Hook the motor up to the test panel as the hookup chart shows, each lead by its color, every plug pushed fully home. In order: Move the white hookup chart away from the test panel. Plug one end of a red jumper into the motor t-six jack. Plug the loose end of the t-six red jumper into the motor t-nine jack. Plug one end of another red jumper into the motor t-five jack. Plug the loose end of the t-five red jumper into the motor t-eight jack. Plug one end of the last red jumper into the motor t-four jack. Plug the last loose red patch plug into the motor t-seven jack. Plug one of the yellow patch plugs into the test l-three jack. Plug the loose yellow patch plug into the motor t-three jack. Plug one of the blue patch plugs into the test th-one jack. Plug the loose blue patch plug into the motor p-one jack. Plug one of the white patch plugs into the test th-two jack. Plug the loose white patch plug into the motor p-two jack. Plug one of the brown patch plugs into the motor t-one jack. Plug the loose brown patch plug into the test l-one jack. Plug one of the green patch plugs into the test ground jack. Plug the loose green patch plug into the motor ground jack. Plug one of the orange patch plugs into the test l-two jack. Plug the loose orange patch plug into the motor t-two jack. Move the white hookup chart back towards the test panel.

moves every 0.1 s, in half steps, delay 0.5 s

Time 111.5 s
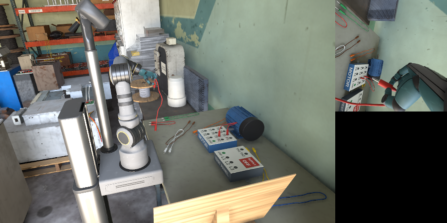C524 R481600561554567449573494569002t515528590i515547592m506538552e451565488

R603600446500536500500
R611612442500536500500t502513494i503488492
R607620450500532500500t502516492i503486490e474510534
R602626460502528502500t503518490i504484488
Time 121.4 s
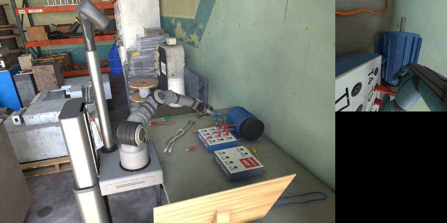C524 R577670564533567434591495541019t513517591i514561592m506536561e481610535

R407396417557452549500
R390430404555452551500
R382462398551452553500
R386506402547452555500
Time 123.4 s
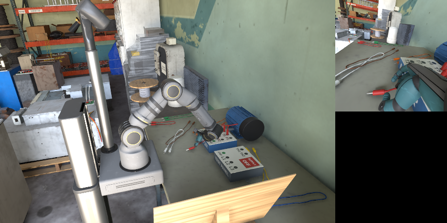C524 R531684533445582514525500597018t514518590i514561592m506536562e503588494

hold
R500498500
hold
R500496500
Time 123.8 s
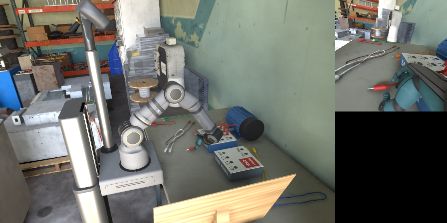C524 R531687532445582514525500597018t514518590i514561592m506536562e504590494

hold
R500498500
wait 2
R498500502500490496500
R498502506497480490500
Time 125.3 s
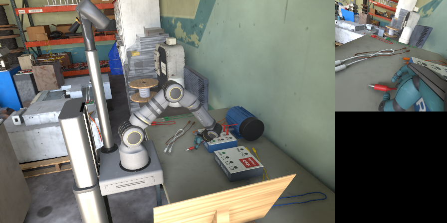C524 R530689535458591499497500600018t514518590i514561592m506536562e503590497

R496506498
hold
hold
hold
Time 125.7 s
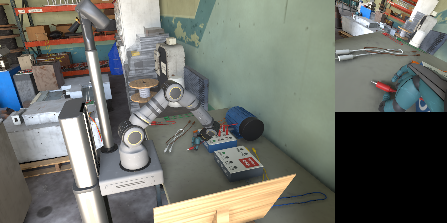C524 R529692536465594494484500599018t514518590i514561592m506536562e502591500

hold
hold
R500500498
hold
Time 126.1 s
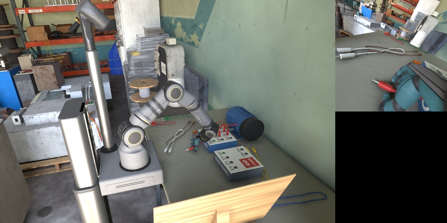C524 R528693536465594494484500599018t514518590i514561592m506536562e503591500

hold
hold
Rt501504500i501495500
hold
Ri500495500
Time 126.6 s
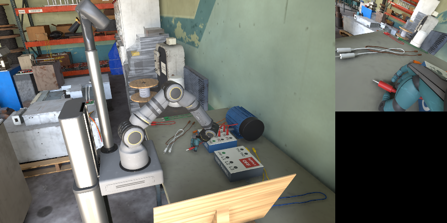C524 R528693536465594494484500599018t514518590i514561592m506536562e503591500

Rt500502500i500495500
Rt500502500i501495500
Rt500502500i501495500
Rt500503500i501495500
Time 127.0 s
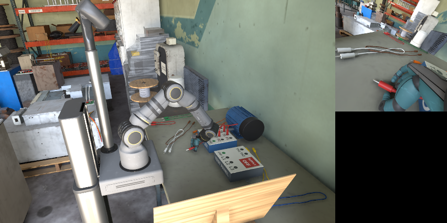C524 R528693536465594494484500599014t514520590i514557592m506536562e503591500

Rt500503500i500495500
Rt500504500i500495500
Rt500504500i500495500
Rt500501499i500498499
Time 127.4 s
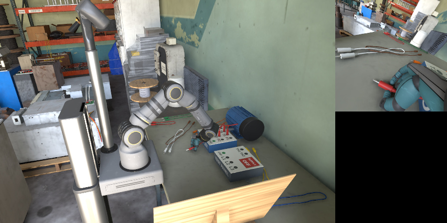C524 R528693536465594494484500599009t515523590i515553592m506536562e503591500

Rt500505497i501494496m500500499
Rt501509495i502491494m500500497
Rt501511495i502490494
Rt501510496i502491495m500500497
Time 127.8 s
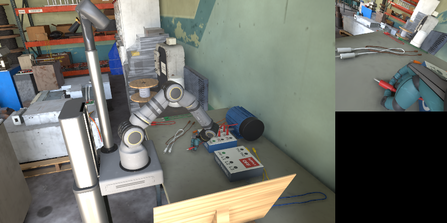C524 R528693536465594494484500599004t515526591i515548593m506536562e503591500

Rm500500497
hold
Ri500491495m500500497
hold
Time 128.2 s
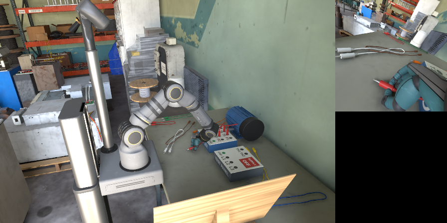C524 R528693536465594494484500599002t515526590i516546591m506537560e503591500

hold
Rt502510496m500500498
hold
R502496498t503514493i503487492
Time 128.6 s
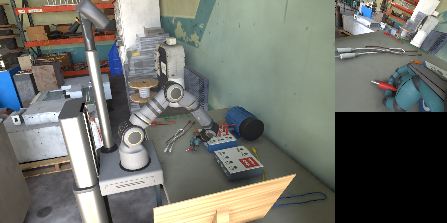C524 R528693536465594494484500599002t514527590i517546591m506537557e503591500

R502488498t504521488i505481486m500501499
R502474500t504523486i505480484m500501499
R502450500502502496500i505480484
R506426504503506488500m500500499
R513398509505514476500
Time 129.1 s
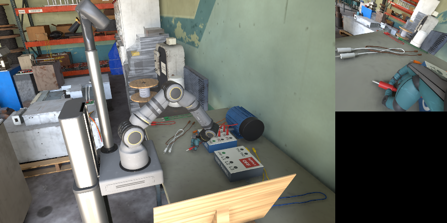C524 R528693536465594494484500599002t514527590i516546591m506537554e503591500

R521378517506520460500
R529362524507530446500
R540360534506536434500
R555370545502540426500
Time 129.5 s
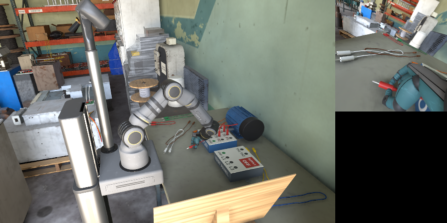C524 R528688536467594495485500599001t513527590i516545591m506538553e500587499

R571390558498540422500
R590414573494542420500
R599434579492542422500
R590446573490538430500
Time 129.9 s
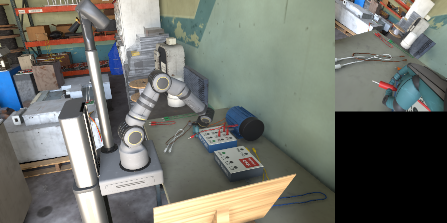C524 R533669540491600500498499600001t513528590i516545591m506537553e484573493

R578454564491532438500
R563458555489528445500
R553460547487526449500
R542460538485526449500
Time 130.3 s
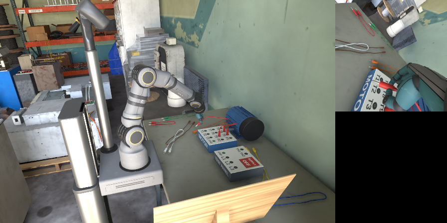C524 R546655549530595495519499598001t513528590i516545591m506537553e473568491

R532472528487522455500
R521498517490516463500
R518536505493510474500
R520570495
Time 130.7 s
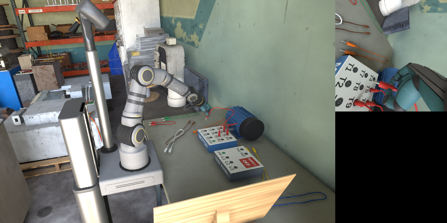C524 R557649556551584484533498594001t513528590i516545591m506537553e471569498

R525586489
R529588484
R531582484
R529574484
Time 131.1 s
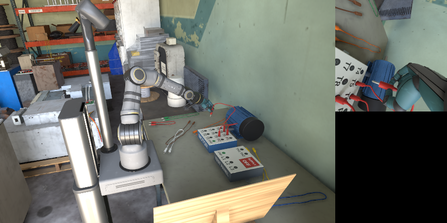C524 R562647560566569472543495590001t513528590i516545591m506537553e459578518

R523558487
R517544489
R512528491
hold
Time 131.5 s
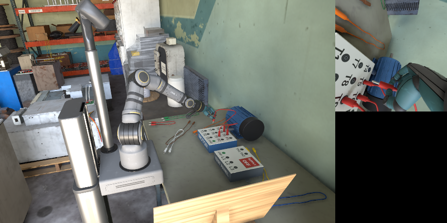C524 R566660559568567470544495590001t513528590i516545591m506537553e466582522

hold
hold
hold
R504506500
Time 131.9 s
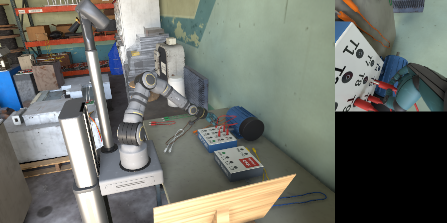C524 R569668557568567470544495590001t513528590i516545591m506537553e472585523

R506514502
hold
R504510500
hold
hold
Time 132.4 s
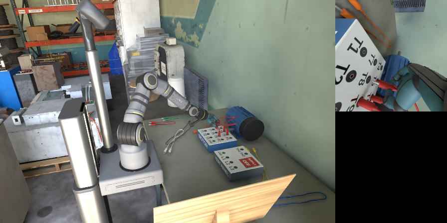C524 R569669557568567470544495590001t513528590i516545591m506537553e473586523

hold
R502500498
R504502498
R504504498t506522485
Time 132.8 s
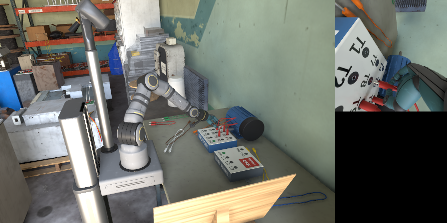C524 R570671557568567470544495590001t513528590i516545591m506537553e474587524

R502506498
R502506498
R500508498
R496510498
R492510498e489508513
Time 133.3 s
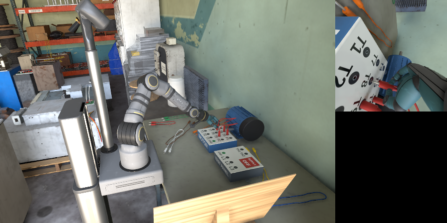C524 R570671557568567470544495590001t513528590i516545591m506537553e474587524

R488508501e485506513
R486506499e485504511
R488506499500502500500e490502505
Re494502502
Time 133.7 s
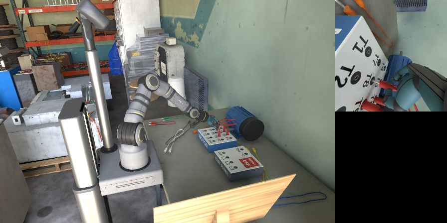C524 R570672557568567470544495590001t513528590i516545591m506537553e475588525

Rt505523485i505478483
hold
hold
hold
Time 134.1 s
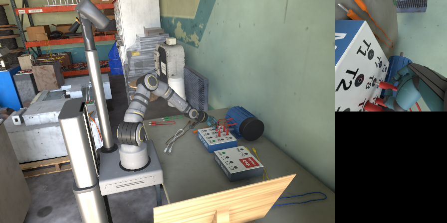C524 R569673557568567470544495590001t513528590i516546592m506537553e473588526

R500504498
R500506498
R500510498
R500516496
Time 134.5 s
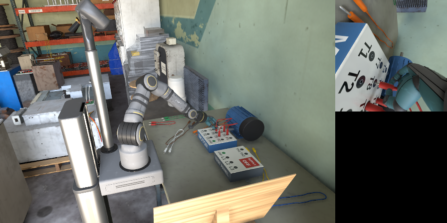C524 R568673557568567470544494589001t513528590i516546592m506537553e472588526

R500522496
R498526496
R498532494
R500536494
R500538494
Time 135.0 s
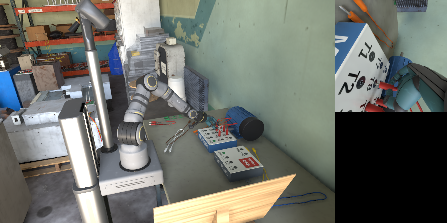C524 R568674558568567470545495589001t512528590i516546592m506537553e472589526

R500536494
hold
hold
R500514496
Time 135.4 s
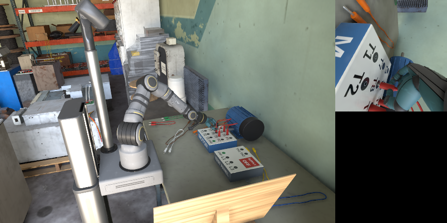C524 R568675557569566471544494589001t510529590i516546592m506537553e473590527

R500506498
R500504498
hold
hold
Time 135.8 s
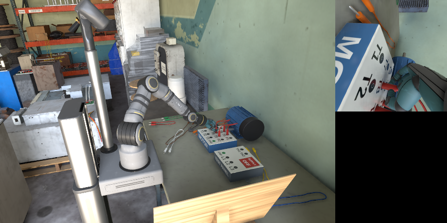C524 R568677557569566471544493589000t509529589i516546592m506538552e474591528

hold
R500504498t508522488
R502502498t507514498i502486495m500500502
R502500498t504494511i498510511m500499506
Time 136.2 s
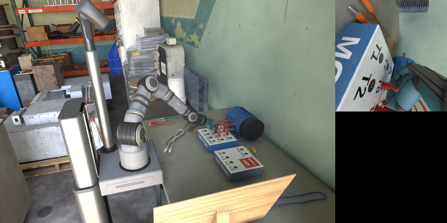C524 R568677557568567471545494589000t509529589i516546592m506538553e474591527

Rt500472514i497531512
Rt501470510i497534508m500499507
R502498498t501474504i498528502m500500503
R496494498t502488500i500511499m499500503
R490490501t502496500i500503500m499500503
R480478507m499500504
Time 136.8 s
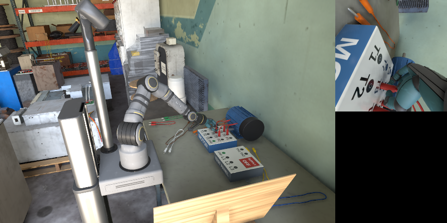C524 R568677557568567470544495589011t512522599i514555602m506537557e473591527

R469462512m500501504
R459444518m500501501
R453432519
R449424521m500500499
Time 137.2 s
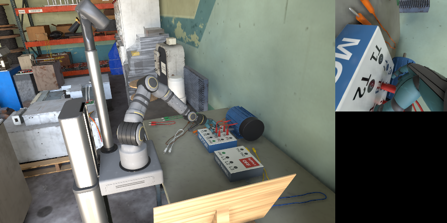C524 R567677558568567470545495589048t513498603i513581604m505536561e473590527

R447422521
R443416523502498506500
R437408528507494514500
R426406536512488527500
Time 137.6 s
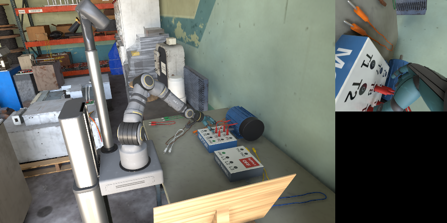C524 R562670560568567470544495589049t513497604i513581604m505537563e466587527

R412412545516484539500
R393430556517480549500
R376450567519478555500
R362470576517476559500
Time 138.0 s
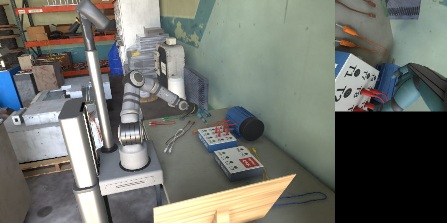C524 R554658564567568471544495590049t513497604i513581604m505537563e454582523

R354484580517476561500
R353490584516476563500
R351494585516476563500e510494491
R351496587514476563500e508502508
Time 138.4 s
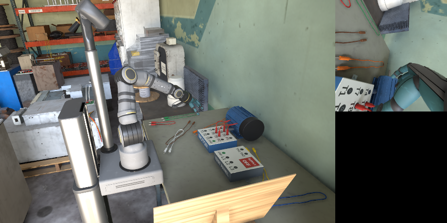C524 R541647571555581482537495593049t513497604i513581604m505537563e450576515

R349498587512476563500
R353506586510476564500
R358518582508478566500
R372544575506478566500
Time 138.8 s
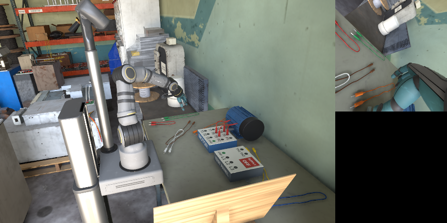C524 R516645585525597496526497597049t513497604i513581604m505537563e450571507

R388572566506478566500
R409606557504478566500e537572588
R428630546504480564500e545590596
R448640535501484556500
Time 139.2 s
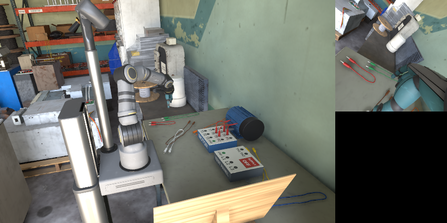C524 R492646598494600502515499599049t513497604i513581604m505537563e451573511

R461638526501488546500
R475620515500492532500
R486598509501496520500
R494572502
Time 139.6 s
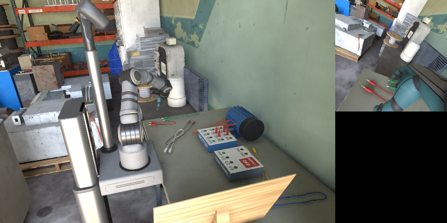C524 R475658608462592501503501600049t513497604i513581604m505537563e455582523

R498548500
R502528498
hold
hold
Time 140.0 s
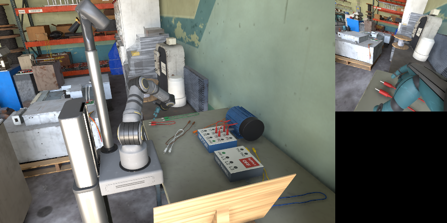C524 R470677611444583498497501600049t513497604i513581604m505537563e462595533

hold
hold
R502510500500498500500
R502520502
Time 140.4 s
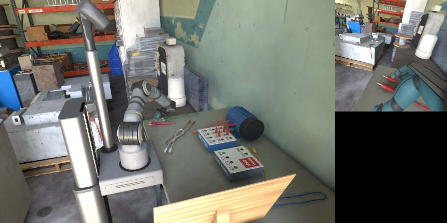C524 R469683612443582498497500600049t513497604i513581604m505537563e464599535

R504532504
R504538504
R502536502
R500528504
R501518512e499524512
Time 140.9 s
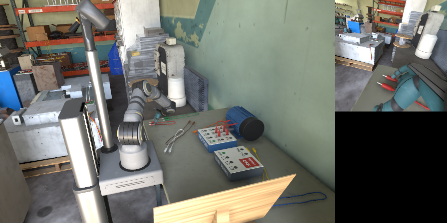C524 R469684612443582498497500600049t513497604i513581604m505537563e464600536

R501508524e497526512
R500504534
R498500538
R498500530
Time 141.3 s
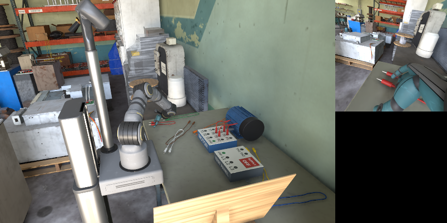C524 R470689612443582498496500600049t513497604i513581604m505537563e465603537

hold
hold
hold
hold
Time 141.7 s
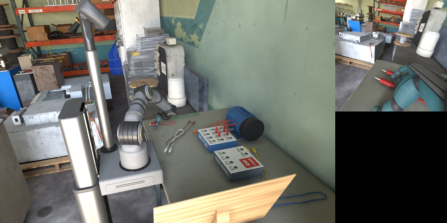C524 R470691616443582497496500600049t513497604i513581604m505537563e465608539

hold
hold
Rt500503497i500495494
Rt500509491i500489487
